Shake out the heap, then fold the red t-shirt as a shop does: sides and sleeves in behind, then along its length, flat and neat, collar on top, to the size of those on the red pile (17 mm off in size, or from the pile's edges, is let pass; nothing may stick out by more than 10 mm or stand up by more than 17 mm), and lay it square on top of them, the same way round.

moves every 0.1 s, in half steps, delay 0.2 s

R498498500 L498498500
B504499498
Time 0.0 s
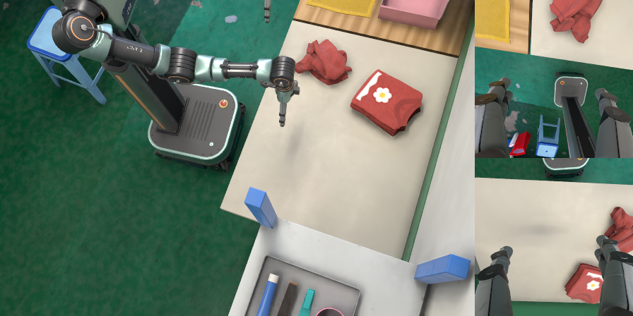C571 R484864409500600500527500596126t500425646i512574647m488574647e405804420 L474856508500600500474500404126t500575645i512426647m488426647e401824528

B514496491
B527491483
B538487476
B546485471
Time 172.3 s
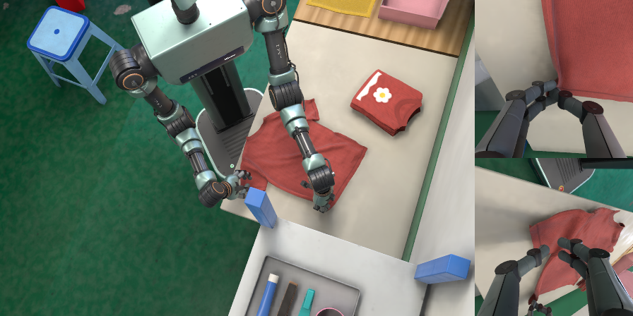C571 R442911352537585537501460592016t500483645i512515646m488515646e385872402 L513913330506598484553511584000t500502642i512495646m488499644e483855414

Rt500492500i500508500m500508500 L505492509489502508500t500486492i500516492
R500498502498498500500 L501494504493502505500t500485491i500517491
Lm500512494
R500498500498500500500 L500498502t500485491
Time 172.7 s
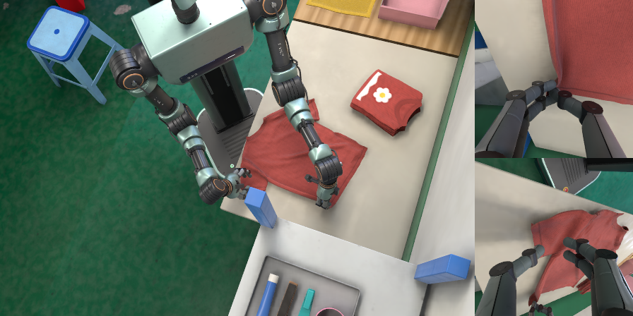C571 R442910352536587534499464593031t500475646i512523646m488523646e387872404 L514912331498596474554523581000t500501642i512495646m488499644e485860420

Lt500484490m500513493
Li500518491
Li500518490
Lm500513493
R498498502 L498498500t500484490
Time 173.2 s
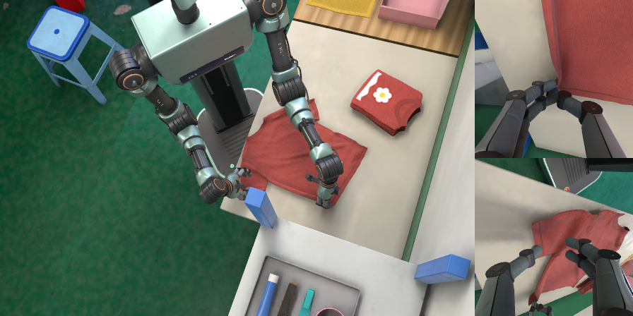C571 R442910352536587533499465594036t500473645i512526646m488526646e387872404 L514912331497596473554524580000t500500642i512496646m488500644e485860421

R496498499 L494498497 B499502500
R493498495 L493498495 B498504500
R491498492 L491498492 B497506500
R491498490 L491498490 B497507500
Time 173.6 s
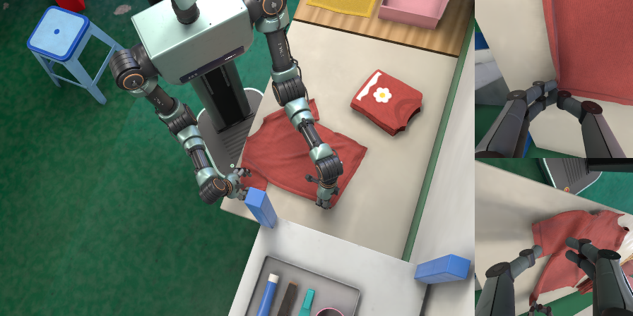C571 R442910352536587533499465594036t500473645i512526646m488526646e387872404 L514912331497596473554524581000t500500642i512496646m488500644e485860421

R488498486 L488498488 B496509500
R484498483 L486498486 B495510500
R484498483 L484496483 B495511500
R483498481 L483496481 B494512500
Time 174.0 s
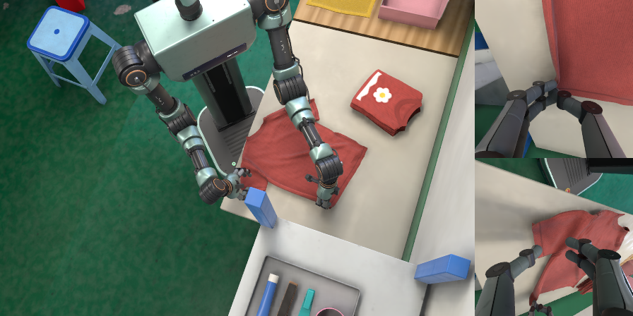C571 R442910352536587533499465594036t500473645i512526646m488526646e386872404 L514912331497596473554524581000t500500642i512496646m488500644e486859421

R481498479 L481498479 B494513500
R479498478 L481498479 B493514500
R479498478 L479496478 B493515500
R480498476 L478498476 B493515500
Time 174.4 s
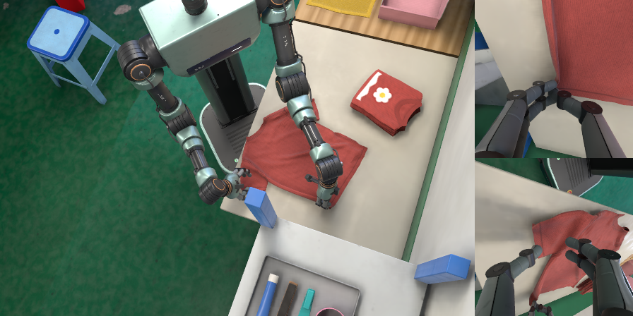C571 R442910352536587533499465594036t500473645i512526646m488526646e386872404 L514912331497596473554524581000t500500642i512496646m488500644e489856422

R480498476 L480498476 B493515500
R480498476 L480498476 B493515500
R480498476 L480496476 B493515500
R481498479 L481496479 B494514500
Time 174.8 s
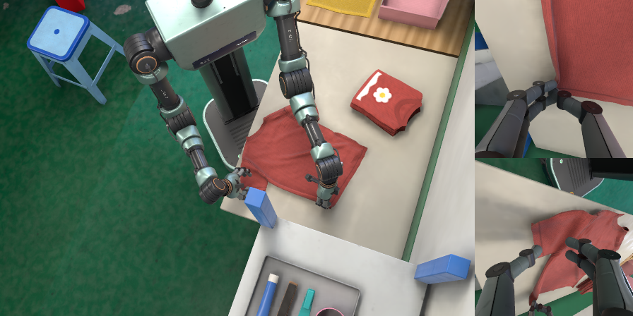C571 R442910352536587533499465594036t500473645i512526646m488526646e386871404 L514912331497596473554524581000t500500642i512496646m488500644e492852423

R481498479 L483498481 B494513500
R483498481 L483498481 B494512499
R485498481 L483498483 B494511500
R486498486 L486496488 B495509500
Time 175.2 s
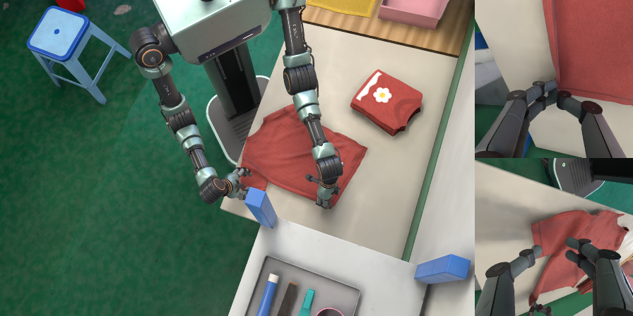C571 R442910352536587533499465594036t500473645i512526646m488526646e387870405 L514912331497596473554524581000t500500642i512496646m488500644e496847424

R488498488 L489496490 B496508500
R491498490 L491498490 B497507500
R493498493 L493498493 B498505500
L494498497 B499503500
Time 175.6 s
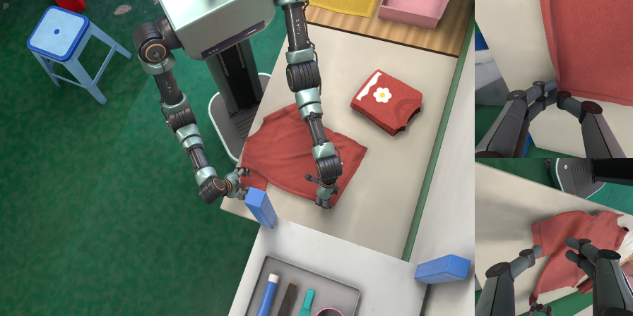C571 R441910352536587533499465594036t500473645i512526646m488526646e388869405 L514912331497596473554524580000t500500642i512496646m488500644e498843424

R496498499
hold
hold
hold
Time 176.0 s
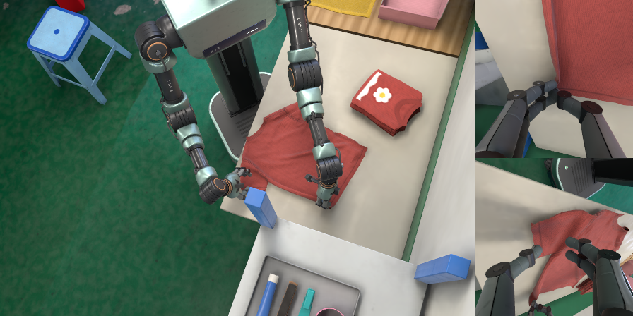C571 R442910352536587533499465594036t500473645i512526646m488526646e388869406 L514912331497596473554524580000t500500642i512496646m488500644e500841424

hold
R499498504498502502500
R499500504495506505500
R501504506492512511500
R501506508492518515500
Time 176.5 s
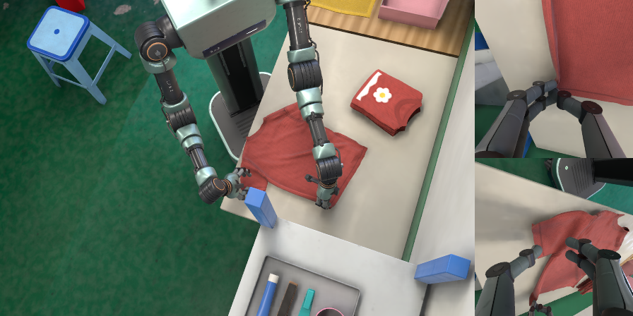C571 R441910352536587532499466594036t500473645i512526646m488526646e388869406 L514912331497596473554524580000t500500642i512496646m488500644e499841424

R500508510489524518500
R501510508485526520500
R503512509484526522500
R503510509484526522500
